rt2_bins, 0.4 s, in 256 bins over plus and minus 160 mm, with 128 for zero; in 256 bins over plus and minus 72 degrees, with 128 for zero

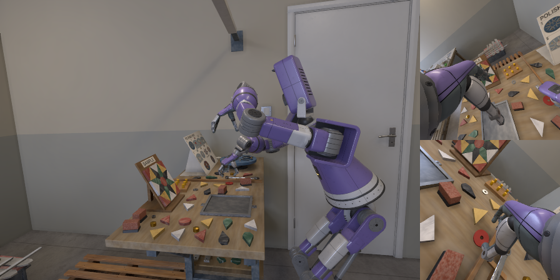R 470 -234 47, -1 0 -100, 99 13 -1, 38, tips 16 11 115, 15 83 115, 6 44 74, -10 40 66. L 479 -79 343, 0 0 -100, -100 0 0, 96, tips 15 12 123, 21 -106 124, 4 -106 125, -13 -107 122. Base. Camera 482 1190 480, 6 -99 -15, -100 -5 -5

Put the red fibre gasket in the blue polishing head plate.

0 127 127 117 128 128 128 156 128 128 128 128 128 128 128 128 128 128 128 128 128 128 128 128 128 128 0 128 128 128 128 128 128 128 128 128 128 128 128 128 128 128
